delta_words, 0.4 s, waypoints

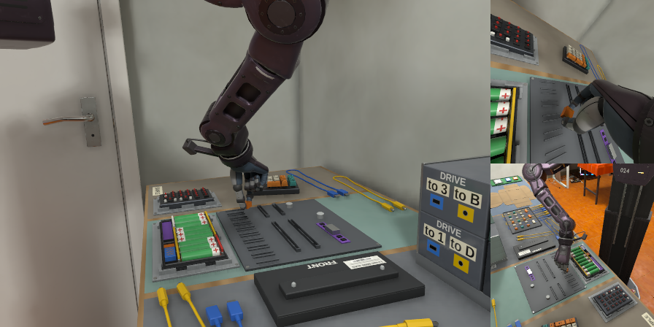R -10 240 706, 0 100 0, 46 0 89, 7, tips 13 25 104, 13 53 105, 6 38 53, -9 34 48, -18 35 44. Base. Camera 290, -1 22 98, 100 5 0

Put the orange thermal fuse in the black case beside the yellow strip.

R left 82 up 2 near 63 ccw 25 close 7t501514496i502487496m500500501r500501499l500501499 B500500500
